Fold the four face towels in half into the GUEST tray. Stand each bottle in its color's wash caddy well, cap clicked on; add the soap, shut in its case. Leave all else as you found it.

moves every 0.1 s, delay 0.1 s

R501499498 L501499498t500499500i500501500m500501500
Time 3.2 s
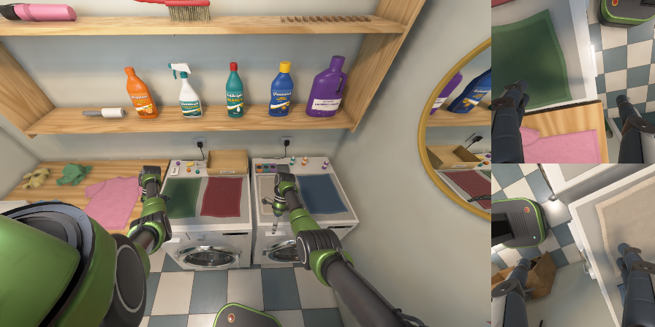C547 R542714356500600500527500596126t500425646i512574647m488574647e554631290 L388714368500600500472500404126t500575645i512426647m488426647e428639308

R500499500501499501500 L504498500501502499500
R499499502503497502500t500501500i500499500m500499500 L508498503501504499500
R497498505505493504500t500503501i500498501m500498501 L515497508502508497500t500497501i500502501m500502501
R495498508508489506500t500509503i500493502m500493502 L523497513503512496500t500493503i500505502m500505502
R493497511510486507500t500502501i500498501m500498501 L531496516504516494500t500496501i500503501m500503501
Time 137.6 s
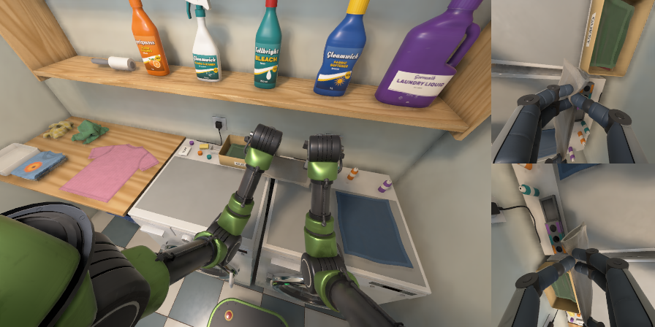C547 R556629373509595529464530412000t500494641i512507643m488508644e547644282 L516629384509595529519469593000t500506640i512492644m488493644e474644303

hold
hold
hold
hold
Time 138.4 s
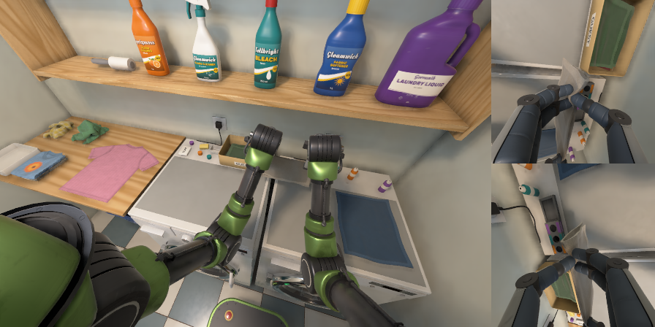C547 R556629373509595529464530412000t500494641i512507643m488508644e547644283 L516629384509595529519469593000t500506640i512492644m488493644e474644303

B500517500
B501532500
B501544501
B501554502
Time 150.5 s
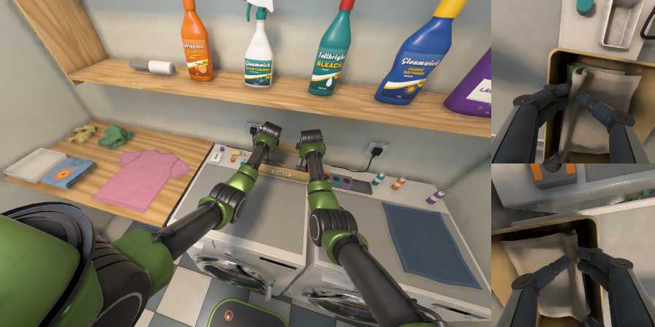C547 R569667405500600500466500406014t500484644i512515645m488516645e559620302 L529666416500600500521500598014t500516644i512484646m488485646e485621323

R500494500t500497500i500503500m500504500 L500494500t500503500i500496500m500496500
R500494500t500497500i500503500m500504500 L500493500t500502499i500496500m500496500
R500492499m500503500 L500492499i500497500
R500490499t500496500i500504500m500504500 L500490499t500503500i500497500m500496500
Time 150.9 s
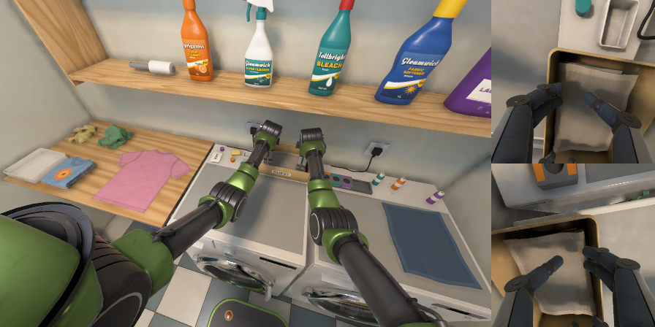C547 R569665406500600500466500406030t500476645i512522646m488523647e559620303 L529665417500600500521500598030t500524646i512477647m488477646e485620323

R500487499501500500500t500497500i500504500m500503500 L500488498501500500500t500504500i500497500m500497500
R500484498502500499500t500497500i500504500m500504500 L500484498502500500500t500504500i500496500m500496500
R499481498t500496500i500504500m500504500 L499482498503500499500t500504500i500496500m500496500
R499480497503500499500t500496500i500504500m500504500 L499480497503500499500t500504500i500496500m500496500
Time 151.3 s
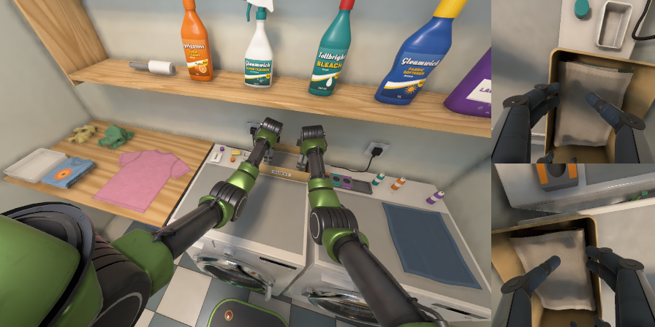C547 R570661406500600501466501406038t500472646i512527647m488527647e559619303 L530661417500600501521499598038t500528645i512473647m488473647e485620323

R499478496t500495500i500505500m500505500 L498478496503500499500t500505500i500495500m500495500
R499478495503500499500 L498478495503500499500
R498480493503500499500 L498480494
R498483492 L498483493502500500500
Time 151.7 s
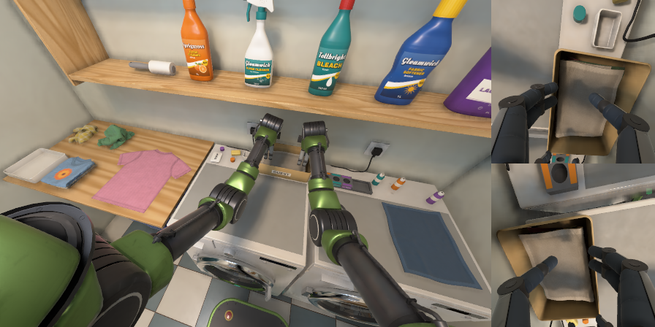C547 R569653405502600505466505406048t500467646i512532647m488532647e559621301 L529653416502600505521495598049t500533645i512468647m488468647e485622322

R498489494502500500500 L498489494502500500500
L499494496
hold
hold
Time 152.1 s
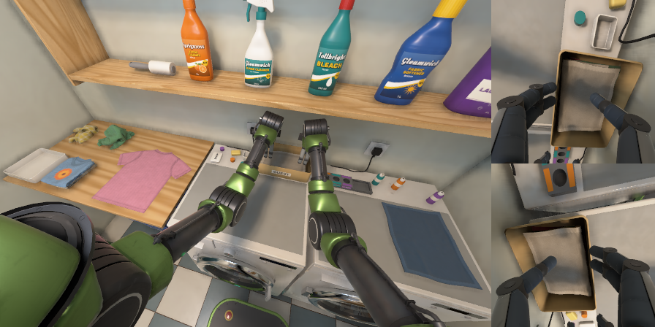C547 R569650403502600507466507406049t500466646i512533647m488533647e559622301 L529650415502600507521493598050t500534645i512467647m488467647e485623321

hold
hold
R501499495500501500500 L501499495t500501500i500499500m500499500
R502499491500502500500 L502500491t500502500i500498500m500498500
R503500485500503500500 L503501486499500499500
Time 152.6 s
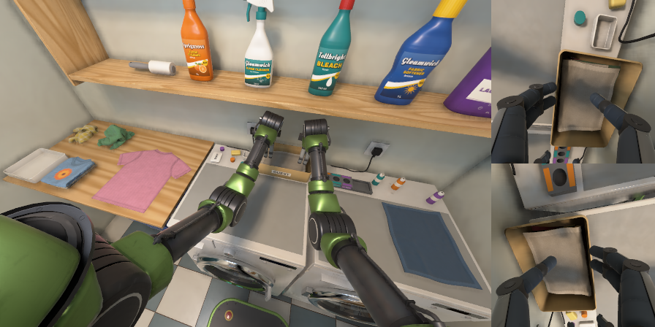C547 R569650403502600507466507406049t500466646i512533647m488533647e558623300 L529650414502600507521493598050t500534645i512467647m488467647e485623321

R504501480500504500500 L504502482t500504500i500496500m500496500
R506502475499505500500 L506502478499500498500t500503500m500497500
R508503471499506500500 L508503474t500504500i500496500m500496500
R510503466499506500500 L510504469499500498500t500503500i500496500m500496500
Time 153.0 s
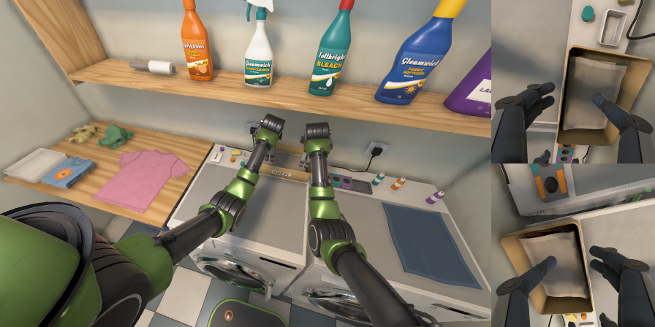C547 R570651397502600507462507408049t500466646i512533647m488533647e559627297 L530651409503600506520493598056t500537645i512464647m488464647e485626318

R511503463499507500500 L512505466t500504500i500496500m500496500
R513504461499508501500 L514505464498500498500t500504500i500495500m500496500
R514504462499509501500 L516505465498500498500t500504500m500496500
R516505463499508501500 L516505466498500498500t500505500i500495500m500495500
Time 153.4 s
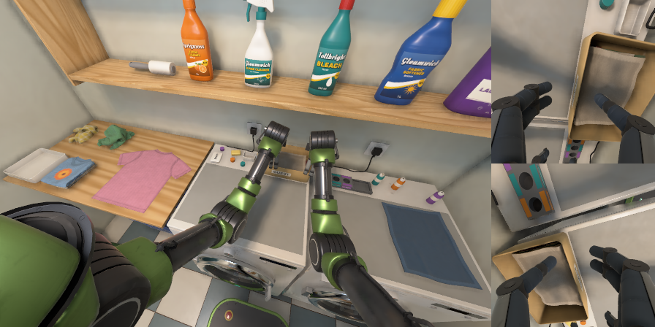C547 R574652386502600506454506411049t500466646i512533647m488533647e560635289 L535652398505600505520494598064t500541645i512460647m488460647e485632311

R517504464499508500500 L517506467498500498500
R518505465499508500500 L517506468t500505500i500495500m500495500
R518505466499509500500 L519507469498500498500
R520505468499509500500 L520506470t500505500i500495500m500495500
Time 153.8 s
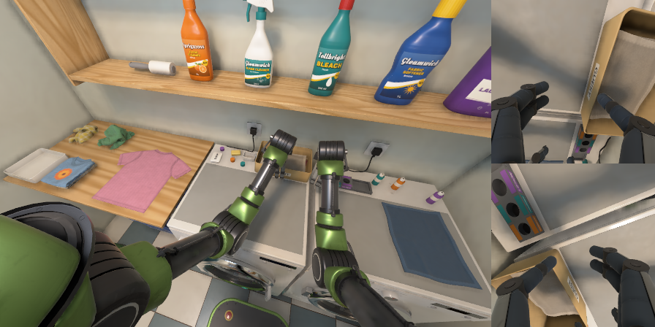C546 R581655374502600505445505416049t500466646i512533647m488533647e563643281 L542656388508600503519496598075t500547645i512455647m488455647e488638305

R521505470499508500500 L521507472498500498500
R522505472499508500500 L523506474t500505500i500495500m500495500
R523506473499507500500 L523507475498500498500
R524506473499507501500 L525507475t500505500i500495500m500495500
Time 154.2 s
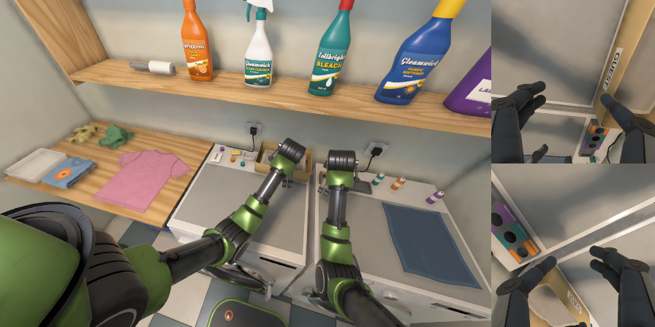C546 R588656365502600504438504422049t500466646i512533647m488533647e565646276 L549658380510600501519497598083t500551645i512451647m488451647e489640302

R525506474499507501500 L525508475499500498500m500496500
R526505474499507500500 L526507476499500498500t500505500i500495500m500495500
R527505474499507500500m500499500 L527508476499500498500m500496500
R528506474499507500500 L528507476499500498500t500504500i500495500m500495500
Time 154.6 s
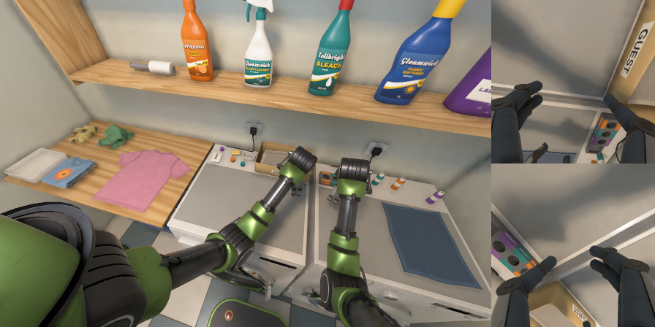C546 R597659356501600503432503427049t500466646i512533647m488533647e567649271 L558661371511599500519498598093t500556645i512446647m488446647e492640298

R529507474499507500500 L529508476499500498500t500504500i500496500m500496500
R530507475499507500500 L530508476499500498500t500504500i500495500m500496500
R531507475500507500500t500501500i500499500 L531508477499500498500t500504500i500496500m500496500
R532506475500506500500 L532509477498500498500t500504500i500495500m500496500
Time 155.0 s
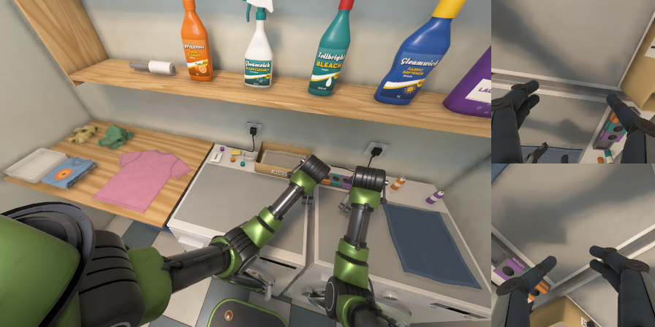C546 R607661348501600502426502433049t500466646i512533647m488532647e570651265 L568664363513599499519499598102t500560645i512441647m488441647e495640295

R532507475500506500500 L532509477t500504500m500496500
R533507476499507500500 L533509477499500498500t500504500i500496500m500496500
R534507477499507500500 L534509478499500498500t500504500i500496499m500495499
R536507478499507500500 L536509479499500498500t500504500i500496499
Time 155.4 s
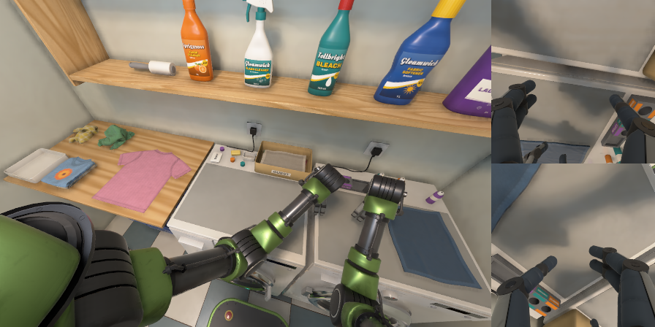C546 R619664340501600502421502439048t500467646i512532647m488532647e572653261 L579667356515599497519500598112t500565645i512436647m488436647e500638293

R537508479499507500500 L536510480499500498500t500504500i500496500m500496500
R538508479499507500500 L538509480499500498500t500504500i500496500m500496500
R538507480500506500500t500501500i500499500m500499500 L538510480499500498500i500497500
R536507482500506500500 L536509483499500498500t500503500i500497500m500497500
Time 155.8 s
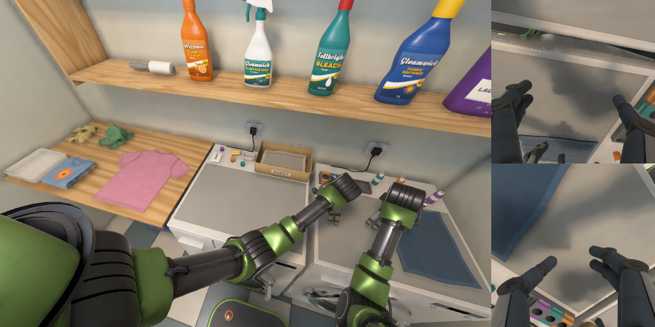C546 R632667333500600501416500446048t500467646i512532647m488532647e576653259 L592671349517598496519501598122t500570645i512431647m488431646e507634291

R533506484500506500500 L533508485499500498500t500503500i500497500m500497500
R529505488500505499500 L528507488499500498500
R524504490500504499500 L524506490t500502500i500498500m500498500
R519503492500503500500 L518504492
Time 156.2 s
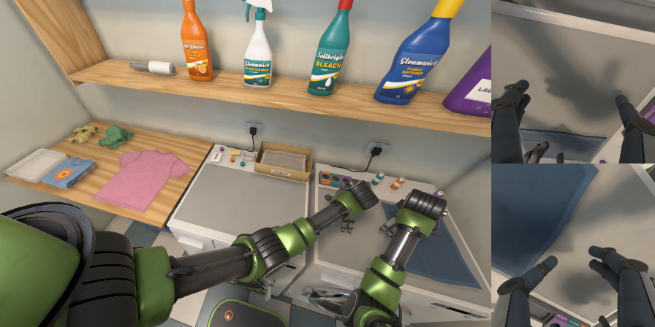C546 R644670327500600500412500452046t500468646i512531647m488531647e580652258 L605674344519598494519502598126t500574645i512427646m488427646e514627290

R514502494500502500500 L514502494500500499500
R508500496 L508501496
hold
R500499499
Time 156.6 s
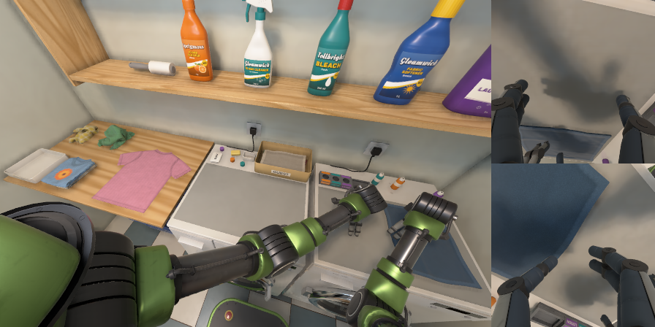C546 R650671325500600500411500455046t500468646i512531647m488531647e582652258 L611675342520598494519502598126t500575645i512426646m488426646e518623290

hold
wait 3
R498498500 L498500500
R497498500
hold
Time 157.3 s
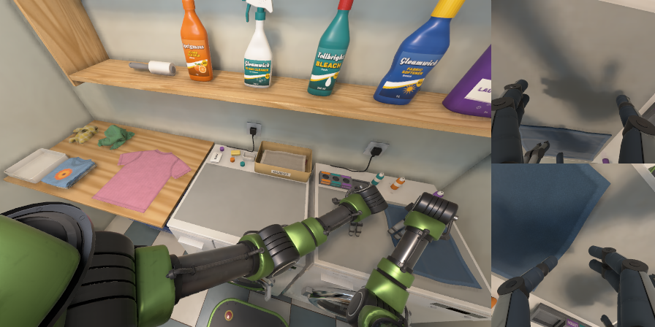C546 R650671325500600500411500455046t500468646i512531647m488531647e582651258 L611676342520598494519502598126t500575645i512426646m488426646e518622290

hold
hold
hold
B500494500
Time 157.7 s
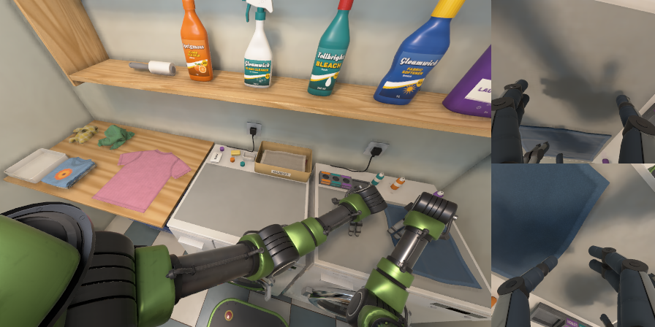C546 R650671325500600500411500455046t500468646i512531647m488531647e582652258 L611676342520598494519502598126t500575645i512426646m488426646e518623290

B500483500
L500499499 B500471500
B500461499
B499453499
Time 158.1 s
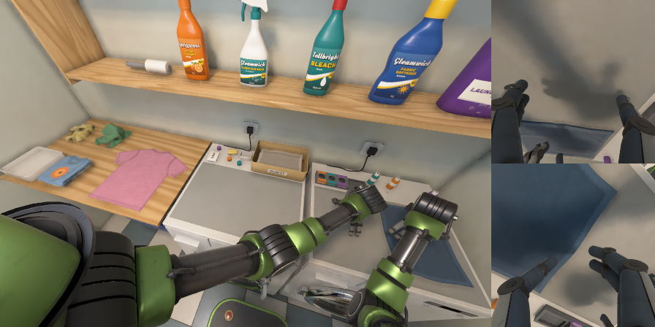C547 R650671322500600500411500455046t500468646i512531647m488531647e582653255 L611677339520598494519502598126t500575645i512426646m488426646e518623288

B499447499
B499445499
B500446499
B500449499
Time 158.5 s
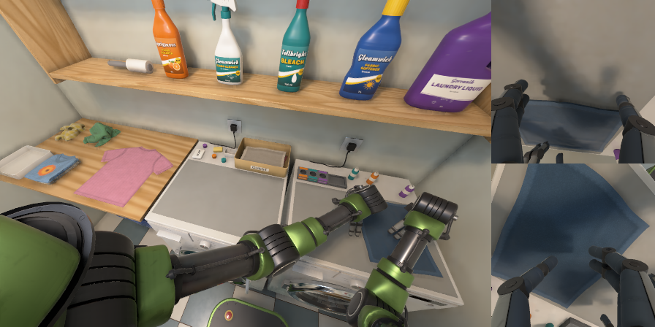C547 R656671318500600500411500455046t500468646i512531647m488531647e588652251 L617676335520598494519502598126t500575645i512426646m488426646e524623284

B500455499
B499463499
B500473499
B500485500
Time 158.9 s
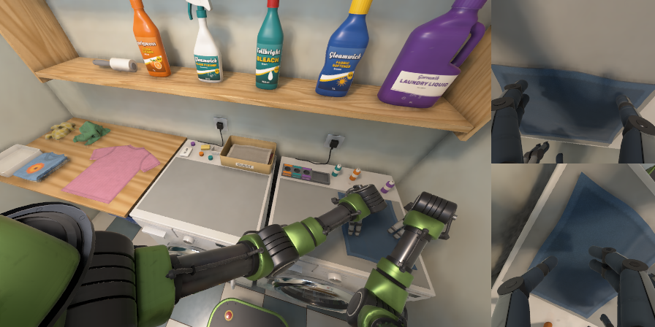C547 R644672323500600500410500456046t500468646i512531647m488531647e575653257 L605677341519598494520502598126t500575645i512426646m488426646e511624290

hold
hold
hold
hold
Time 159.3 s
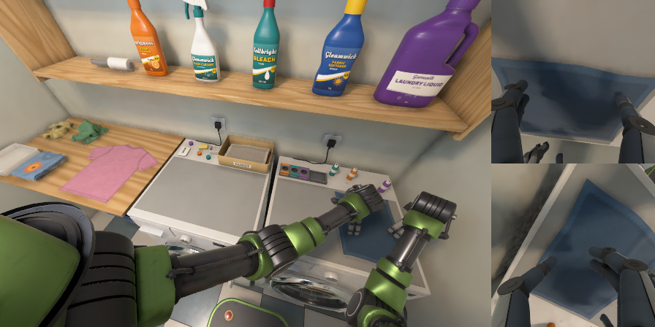C547 R645669324500600500411500455046t500468646i512531647m488531647e578650257 L607674341520598494520502598126t500575645i512426646m488426646e514622290

hold
hold
hold
hold
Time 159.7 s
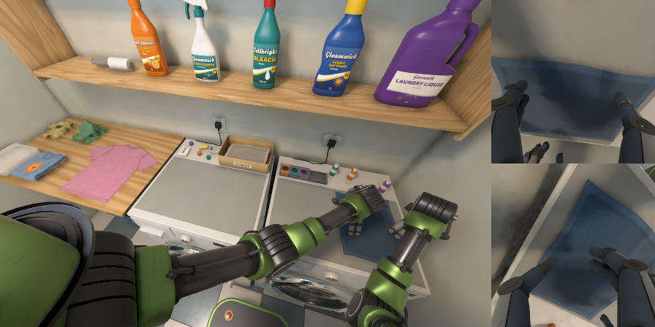C547 R647670324500600500411500455046t500468646i512531647m488531647e579650257 L608675341520598494520502598126t500575645i512426646m488426646e515621290

hold
hold
hold
hold
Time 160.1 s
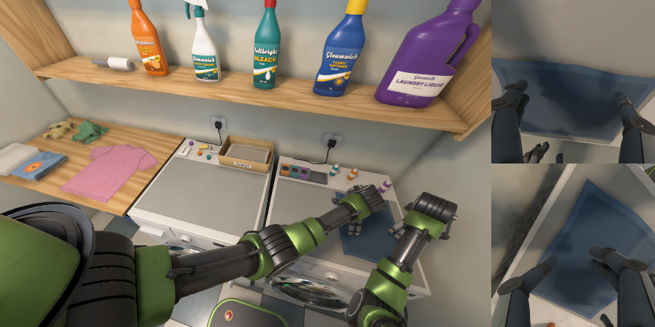C547 R647669324500600500411500455046t500468646i512531647m488531647e579650257 L608675341520598494520502598126t500575645i512426646m488426646e515621290

L499501499
L498502499
L498505500
L498507500
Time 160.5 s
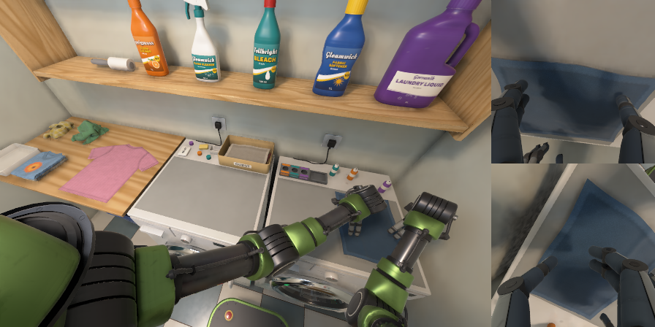C547 R647670324500600500411500455046t500468646i512531647m488531647e579650257 L608675341520598494520502598126t500575645i512426646m488426646e515621290

L498508500
L498508499
L499508500
L499508500
